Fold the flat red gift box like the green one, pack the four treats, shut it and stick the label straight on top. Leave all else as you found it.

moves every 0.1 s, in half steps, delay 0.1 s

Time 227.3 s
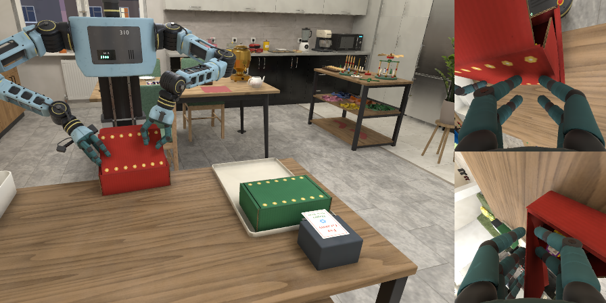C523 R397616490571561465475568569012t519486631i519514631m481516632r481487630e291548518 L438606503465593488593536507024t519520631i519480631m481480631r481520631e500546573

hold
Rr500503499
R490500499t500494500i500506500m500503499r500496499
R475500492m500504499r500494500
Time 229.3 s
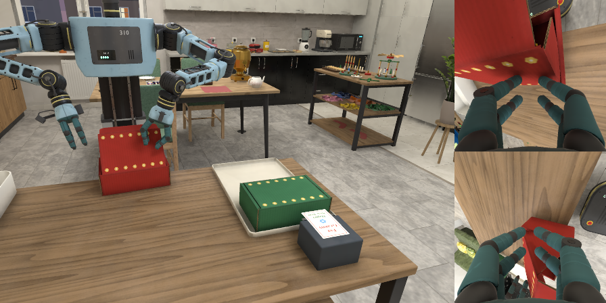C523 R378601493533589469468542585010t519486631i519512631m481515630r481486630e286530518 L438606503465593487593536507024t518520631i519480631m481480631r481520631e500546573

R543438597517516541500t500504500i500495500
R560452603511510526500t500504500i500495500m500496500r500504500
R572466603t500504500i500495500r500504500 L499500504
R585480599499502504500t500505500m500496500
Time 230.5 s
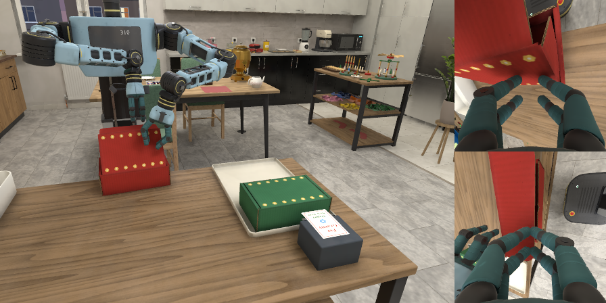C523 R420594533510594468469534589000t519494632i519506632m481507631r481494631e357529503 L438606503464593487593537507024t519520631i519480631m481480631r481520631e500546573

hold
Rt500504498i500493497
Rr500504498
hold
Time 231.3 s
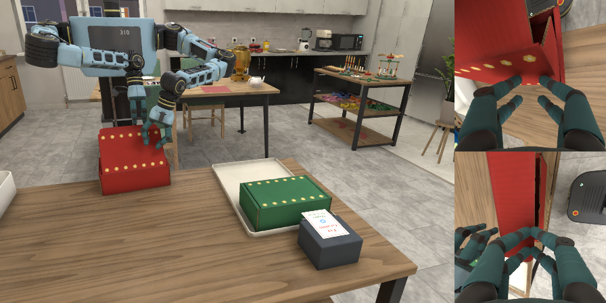C523 R420597533512593465469537587000t519494631i519507632m481507631r481494631e357530503 L438606503465593487593536507025t519521631i519480631m481480631r481520631e500546573

R502564482469500488500i500493497
R505562477471500488500
R505552478477500491500i500494497
R504532486t500511494i500482490m500483491r500516492 Lt500499500
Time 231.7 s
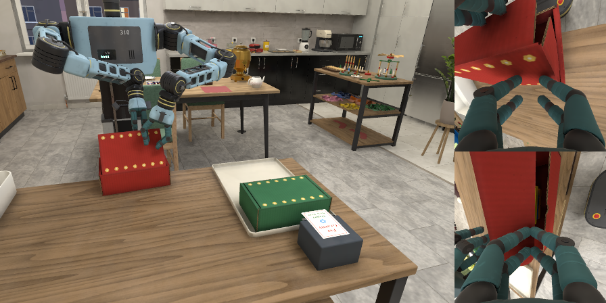C523 R421608529518584449472554579000t519494631i519506632m481507631r481494631e361534506 L438606503465593487593536507025t519521631i519480631m481480631r481520631e500546573

Rt500521487i500469478m500470479r500529480
R498502500t500526482i500462469m500463470r500536471
hold
Rm500464471r500534472
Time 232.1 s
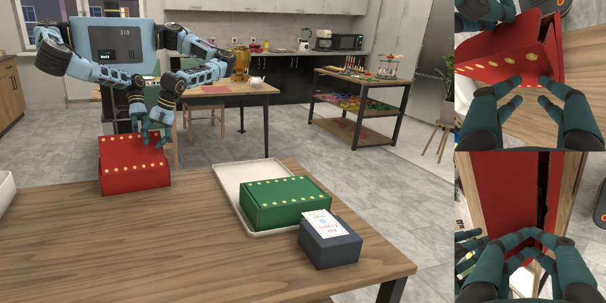C523 R422611528519582446473557577000t519496629i519505631m481505630r481496630e363536507 L438606503465593487593537507024t519520631i519480631m481480631r481520631e500546573

Rt500525484
R498510500i500461469 L497504504
R498532498r500534473 L495514507
R499552496502500500500 L492524511
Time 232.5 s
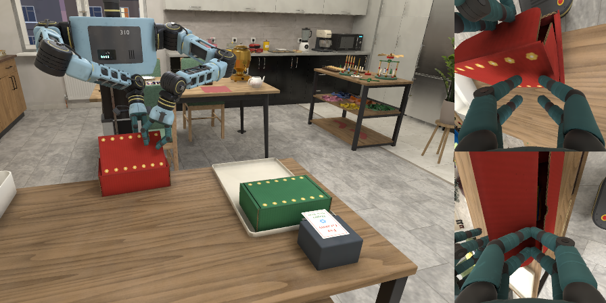C523 R422613528519582446473557577000t519496629i519505631m481505630r481496629e363537507 L438607503465593487593537507024t519520631i519480631m481480631r481520631e500546573

R499562496504502503500 L492534513
R500554498506500503500t500525484 L490538517
R498534502 L489538519t500501500
R489512509502500500500 L489536521
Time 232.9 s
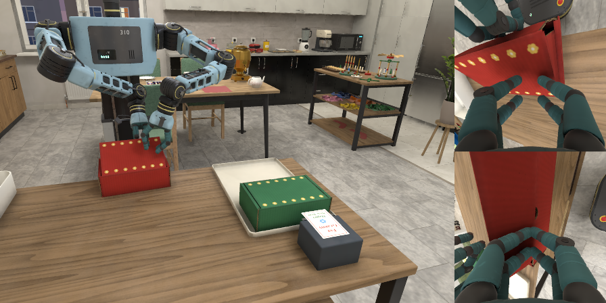C523 R422622528518583448472555579000t519497629i519506631m481505630r481496629e364541509 L437612505465593487593536507021t518517629i519480631m481480631r481520631e500548574

R469502520498500498500 L486544524t501504502
R454506524494500497500 L485548522t501508504
R447524519490500497500 L485550518t501514507
R451544507486502496500 L488550516t502519508
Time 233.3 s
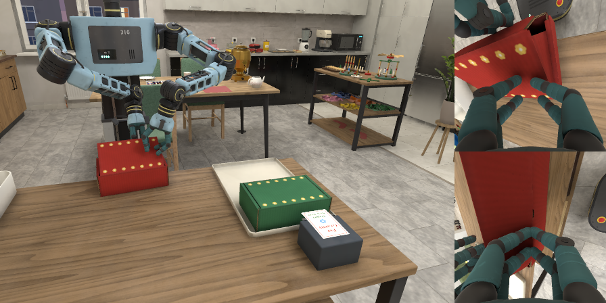C523 R417623531519582447472557577000t519496630i519506631m481505630r481496629e363542508 L436616508465593488593536507017t518512628i519479631m481480631r481520631e500549575

R458554500485502494500 L495526507t501512504
R468550498487500494500 L499516508t501509502
R480532497 Lt500509502
Lt501510502
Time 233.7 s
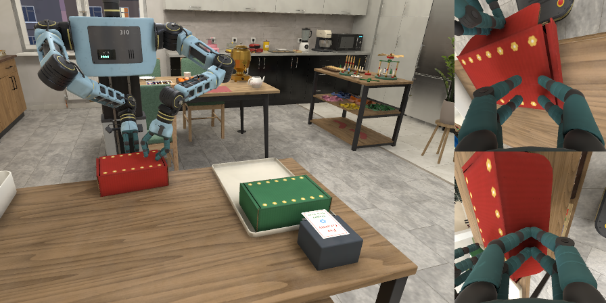C523 R410631532522577440475564573000t519496629i519506631m481506630r481496629e363548510 L435620509465593487593536507023t518519631i519479631m481480631r481520631e499552576

R497510492
Lt501511503
Lt502512503
R502506484 L501512496
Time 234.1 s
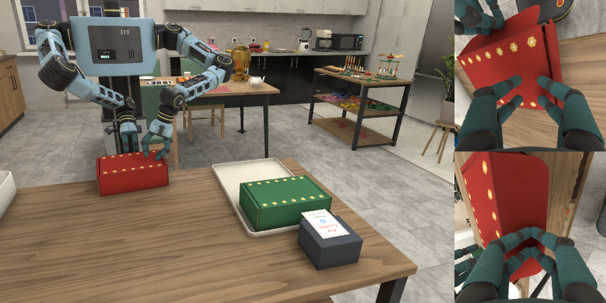C523 R410632532523576439475565572000t518497629i519506631m481506630r481496629e362549511 L436620509465593487593536507022t518518631i519479631m481480631r481520631e499552576

R511506467 L507510477t502513503
R517504450 L516508460
R524504441i500461469 L522508446t500513503
R519488454504502503500 L519508450t500512502
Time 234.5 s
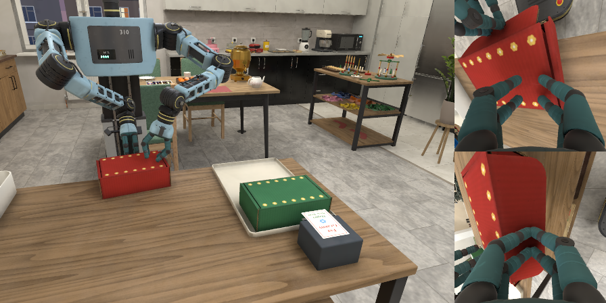C523 R411632528523576440475564572000t518496630i519506631m481506631r481497629e362547510 L437620505465593488593536507024t520520631i519479631m481480631r481520631e498552574

R505456495509500505500e494460483 L513508467
R492420529517498508500
R486396544523498509500 Lt499511502
R489384533527498510500
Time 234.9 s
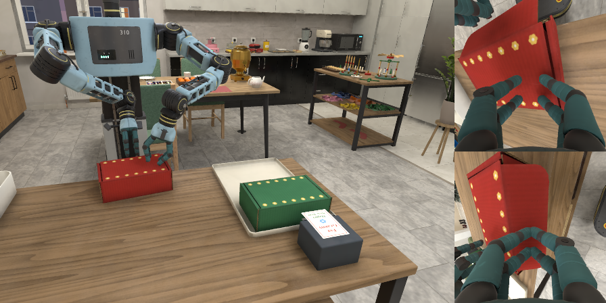C523 R412623527520581445472559576000t518497630i519506631m481506630r481496629e360541507 L439620500465593489593536508025t521521631i519479631m481480631r481520631e496552571

R495380509529500512500t500521488i500467476m500469478r500528480
R504382484531500512500t500515492i500475484m500477485r500520487 Lt498510502
R511386465529500512500t500508496i500484491m500487492r500511493
R514404460523500507500t500502499i500494497m500497498r500501499
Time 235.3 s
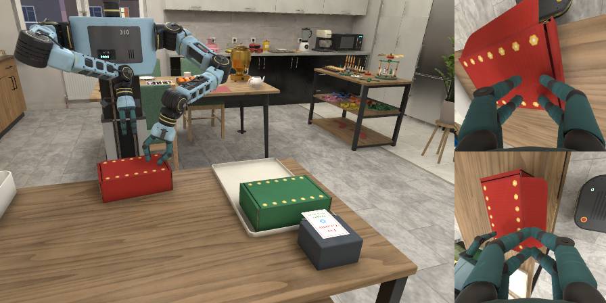C523 R411600527514591462468540586000t518496630i519506631m481506630r481495630e349526500 L439620500465593488593536508026t519521631i519479631m481480631r481520631e496552571

R510440471516500504500t500500499i500496498m500499499r500499500 Lt498509503
Ri500496498m500499499r500500499
Rt500501499i500496498
Lt498508502
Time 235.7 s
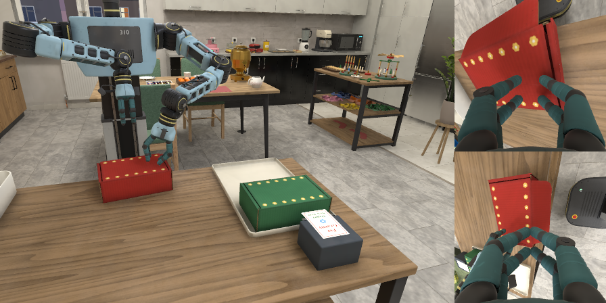C523 R412593524512594468467534588000t518494630i519506631m481507630r481493630e345522499 L439620500465593488593536508025t519521632i519479631m481480631r481520631e496552571

hold
Rm500498499
hold
R498500498
Ri500497498r500502500
R498502498m500497499
R498502498 Lt498508501
hold
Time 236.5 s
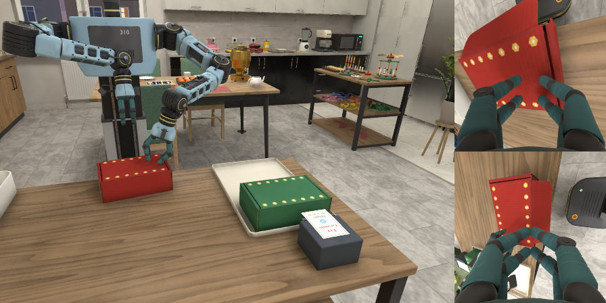C523 R412593524512594468468534588000t518494630i519507631m481507630r481493630e345522499 L439620500465593488593536508025t518521632i519479631m481480631r481520631e496552571

Rr500503499
L501504496
L502484488498496500500
L504460474498492500500t500507502
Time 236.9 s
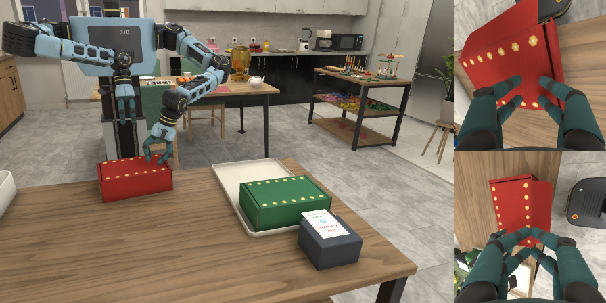C523 R412593523512594468468534588000t518494630i519507631m481507630r481493630e345522499 L439620500465593488593536508025t517521631i519479631m481480631r481520631e496552571

L510454455498492500500
L518468440t500501501
L526496431t501499500e470494457
L528518429500496502500t501497500e462502456
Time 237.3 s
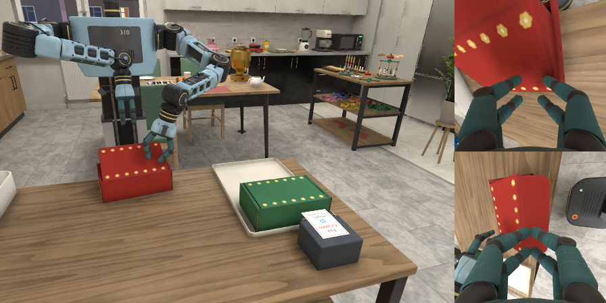C523 R412593523512594468468534588000t518494630i519507631m481507630r481493630e345522499 L442614491465593487593536511031t517527633i519479631m481480631r481520631e494550568

L529530435501490508500t501495499e459510462
Rm500496499 L528534445502480514500t501494499
Rr500503499 L523530463503474521500
L517526478503470525500t500498499
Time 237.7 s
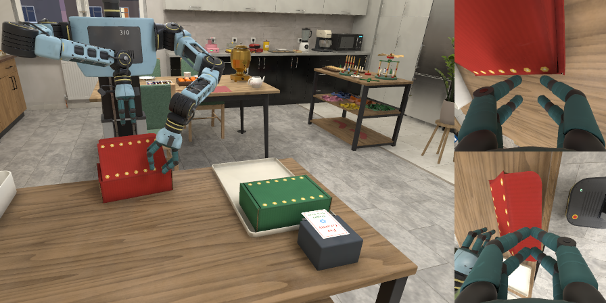C523 R412593523512594468468534588000t518494630i519507631m481507630r481493630e345522499 L447619480461591486589541519026t519522632i519479631m481480631r481520631e488551561

L514530490500476532500t500499499
L512540498493482535500
L510552503489490539500
L509558507487494539500
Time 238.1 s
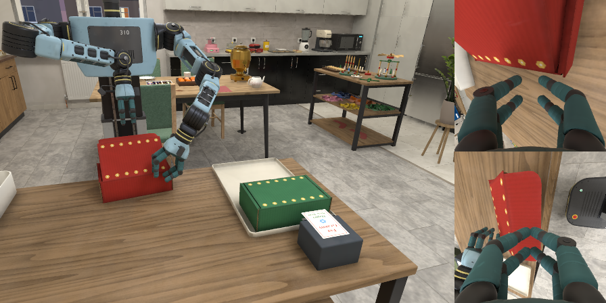C523 R412593523512594468468534588000t518494630i519507631m481506630r481493630e345522499 L449626478444580478574561529024t519520631i519479631m481480631r481520631e484559563

L505544507488498527500
L501522506492498513500
hold
hold
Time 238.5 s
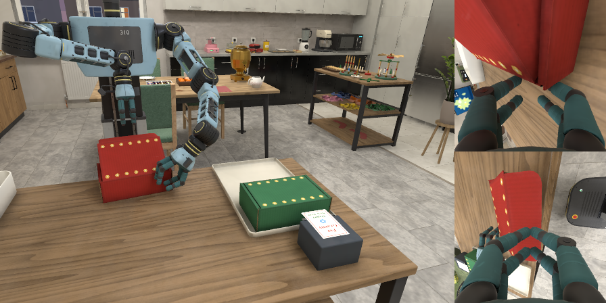C523 R412593523512594468468534588000t518494630i519507631m481506630r481493630e345522499 L450632478435571473566571527024t519520631i519479631m481480631r481520631e480563563

L498498502500500500500
hold
hold
R509510505498498500500
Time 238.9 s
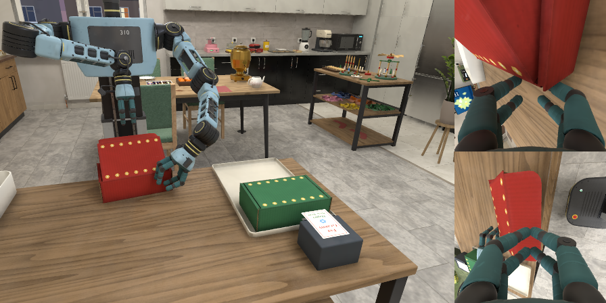C523 R412593523512594468468534588000t518494630i519507631m481506630r481493630e345522499 L450632478435571473565571527024t519520631i519479631m481480631r481520631e480563564

R519522511t500498500i500500499m500500499r500500499 L497498504
R528530516500496500500t500491501i500508501m500507501r500493501 L499498506
R530532516500496500500t500486501i500514501m500512501r500488501
R530532516500496500500m500511501 L497498506
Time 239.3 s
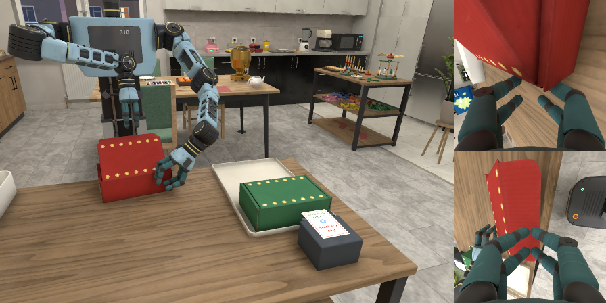C523 R417598525512594468466534588010t518486631i519513631m481511631r481488631e350525501 L450632478435571473566571527024t519520631i519479631m481480631r481520631e481563564

R526534514498496498500i500508500
R519540509493496495500t500498500i500503500
R510546499483498492500r500499500
R503546496473498488500t500501500i500499500
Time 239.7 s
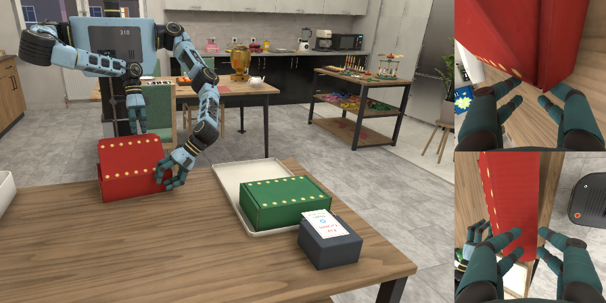C523 R421605526515592464465538585024t518480631i519520631m481519631r481481631e356529503 L450632479435571473566571527024t519520631i519479631m481480631r481520631e481563564

R501542492466500485500
R504542488462500485500m500499499
R507544481462500485500t500501500
R512544471464500485500i500498499m500497499r500501500
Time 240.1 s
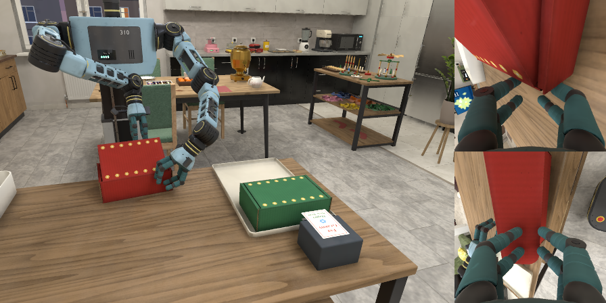C523 R422612524521583448468556576023t518481631i519519631m481519631r481482631e360532505 L450632479435571473566571527024t519520631i519479631m481480631r481520631e481563564

R513540465470500486500t500505498i500490497m500490497r500508498
R510526473481498491500t500506498i500487496m500488496r500510497
R504512484491498495500t500505499i500488496m500489496r500508497
Rt500500501i500494498m500494498r500503499
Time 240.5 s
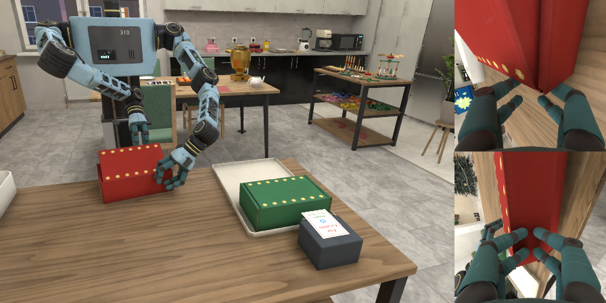C523 R424618519527571435473571565001t519492627i519509628m481509628r481493627e365537508 L450632479435571473566571527024t519520631i519480631m481480631r481520631e481563564

Rt500496502i500501500m500501500r500497501
Rt500493503i500504502m500504502r500495503
R499498496t500492503i500506502m500506502r500493503
R501492494i500506502r500492503 Li500501500
R501486490t500492503m500504501
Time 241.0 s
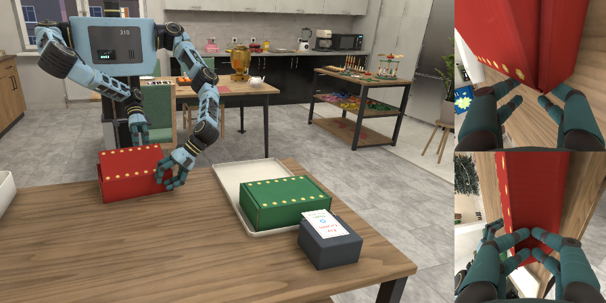C523 R424618519528570435473571565003t519492627i519511629m481511629r481492628e365537508 L450632479435571473566571527024t519520631i519480631m481480631r481520631e481563564

R504482486i500503501m500503501r500493503
R504482482i500502501m500503501
R507486479r500494503
R510492475500502500500
